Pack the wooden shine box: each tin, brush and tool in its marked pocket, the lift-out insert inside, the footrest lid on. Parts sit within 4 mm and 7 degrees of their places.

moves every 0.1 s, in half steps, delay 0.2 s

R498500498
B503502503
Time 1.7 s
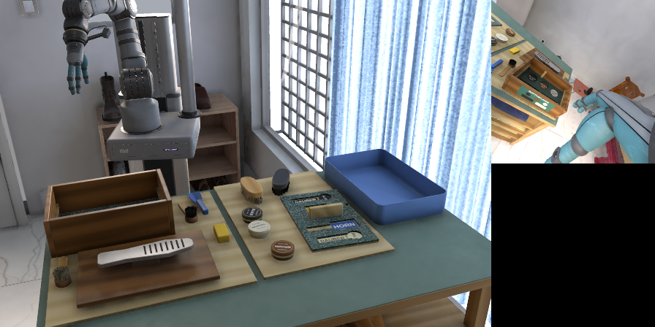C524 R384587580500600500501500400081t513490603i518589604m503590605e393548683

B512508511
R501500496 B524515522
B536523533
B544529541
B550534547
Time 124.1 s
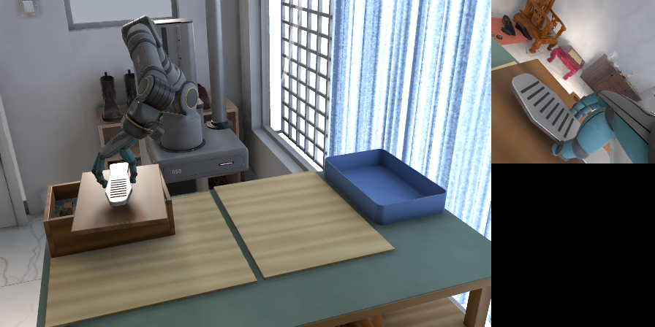C524 R424619497500600500401500485047t513508605i518568605m504568605e430555577

R481496528500556500500e495516481
R481496528500554500500t500525495i499484497
R481494528500554500500
R481494528500554500500
R481494528500554500500
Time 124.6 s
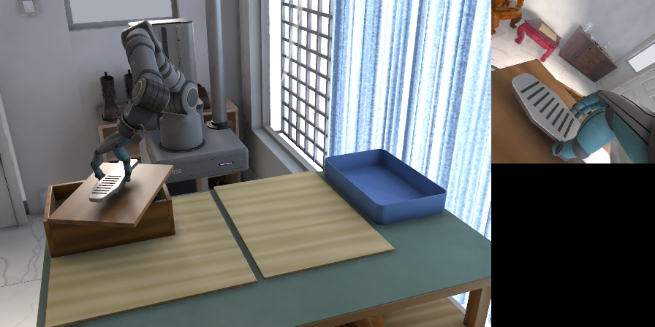C524 R420619502500600500402500521047t513508605i518568605m504568605e430558574

R481496528502554501500
R481496528502556501500
R482496527502554501500
R481494528500556500500
R481494528500554500500
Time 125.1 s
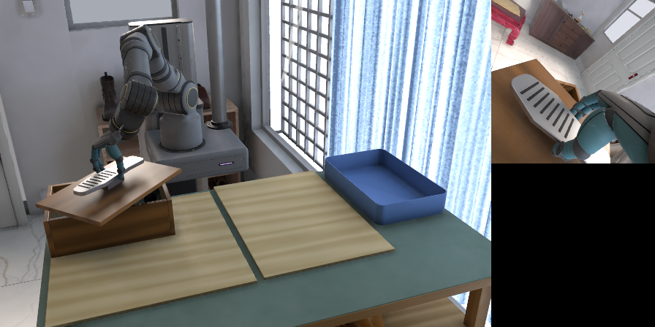C524 R417619507500600501416500555047t512508604i518568605m504568605e429560571

R481494528500556500500
R483496529500554500500t503525496m500490498e499506495
R481496528500554500500e507502495
R483496529502554501500e512500495
R482498527500550500500e507500495
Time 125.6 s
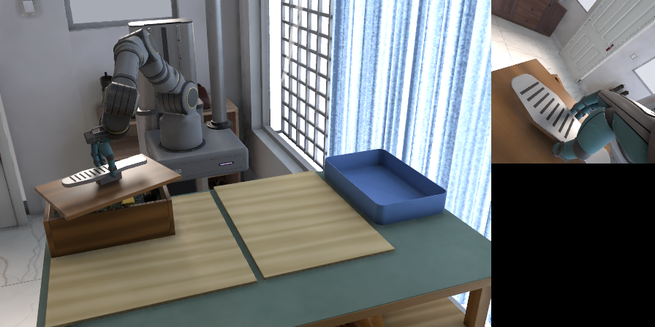C524 R413619513500600500441500581047t512508604i518568605m504568605e428562570

R484504523500546500500e505502496
R490514517500534500500e502502497
R493520512500522500500e503504495
R497516505e502502497
R498510503
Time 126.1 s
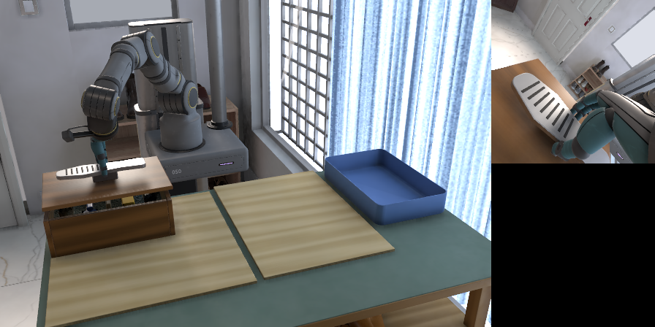C524 R410621517500600500468500595047t513508604i517568605m504567605e430562570

hold
hold
Rt500525496
hold
hold
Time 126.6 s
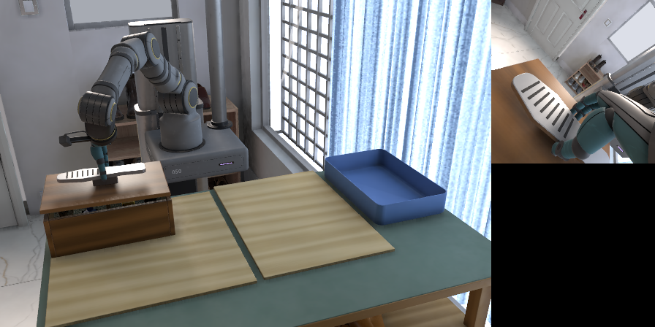C524 R410623518500600500471500596047t513508604i517568605m504567605e430562569

R499498502
R499502502499498497500
R498506503
R498506503499498497500
R499508502
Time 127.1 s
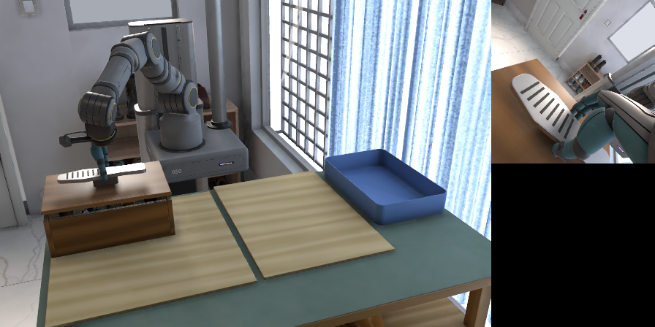C524 R410624518501600500471500596047t512508604i517568605m504567605e430562569

R499510502
R500514500
R500518500t501519498i500489499m500493499
Rt500507500i500496500m500498500
Rt500499500i500501500m500501500
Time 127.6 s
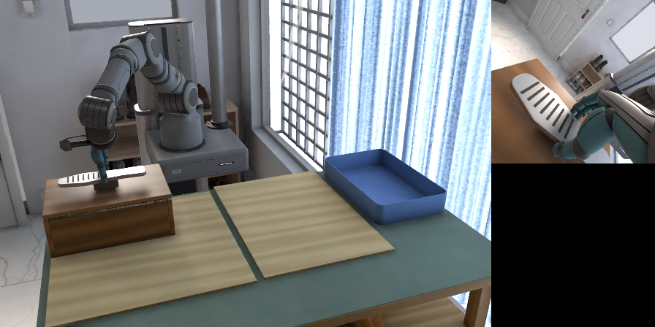C524 R410626518502600500470500595047t512508604i517568605m504567605e429563569

Rt500499500i500501500m500501500
Rt500498500i500502500m500502500
Rt500498500i500502500m500502500
Rt500495500i500506500m500506500
Rt500491500i500510500m500511500
Rt500488500i500514500m500515500
Rt501488499i500513499m500515500
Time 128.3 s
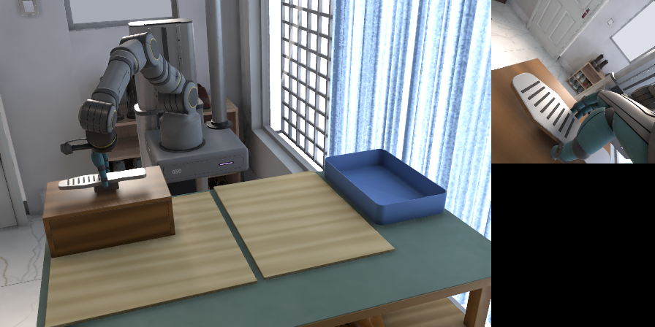C524 R410628518502600500470500595058t512503605i518573605m503573606e429563569

Ri500509498
Ri500504499
hold
hold
hold
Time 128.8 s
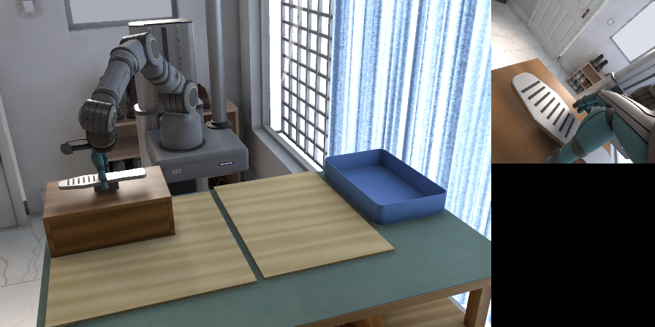C524 R410628518502600500470500595081t513490603i518589604m503589606e429563569

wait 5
R501490498
R501478498
R501456498
R501436498
R500422500
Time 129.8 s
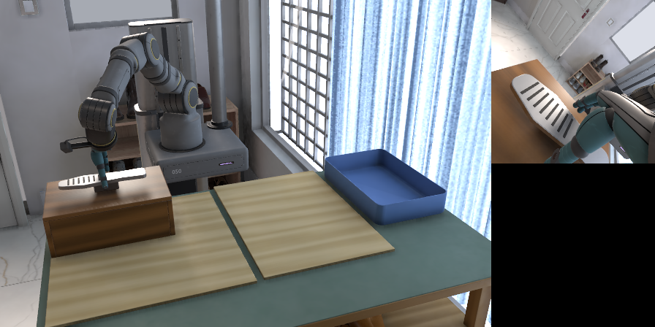C524 R410625518502600500470501595081t513489603i518589604m503589606e429562569

R500414500
R499422502503500499500e541494496
R496440502505500499500e569502485
R500450500501500498500e591506479
R501460498497498501500e584510482
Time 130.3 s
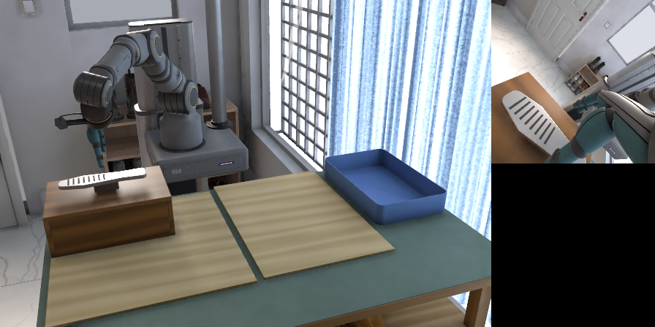C524 R409611518502600501470499595081t513489603i518589604m503589606e434561570

R501468498e568510486
R500478500e544510491
Re526506494
hold
hold
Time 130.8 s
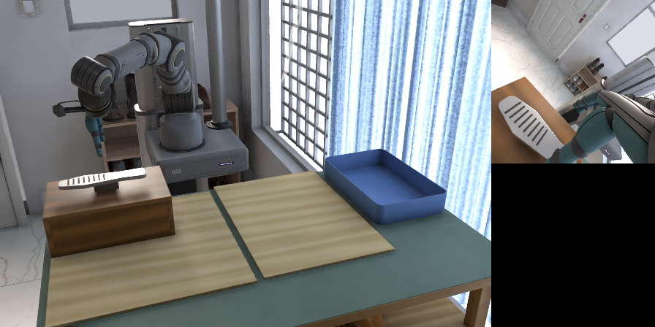C524 R410606518502600500469501595081t513489603i518589604m503589606e446563567

hold
R498500499
hold
hold
hold
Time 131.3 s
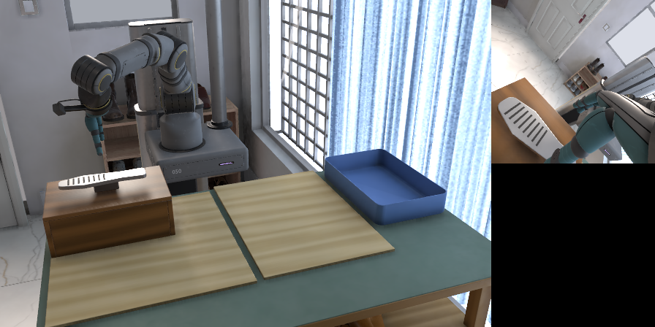C524 R410606518502600500469501595081t513489603i518589604m503589606e447563567

hold
hold
hold
hold
hold
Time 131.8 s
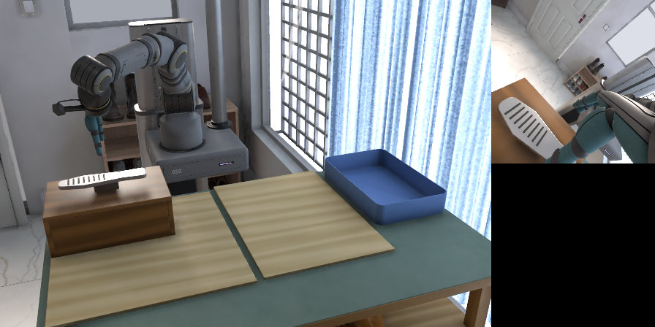C524 R410606518502600500469500595081t513489603i518589604m503589606e447563567

done
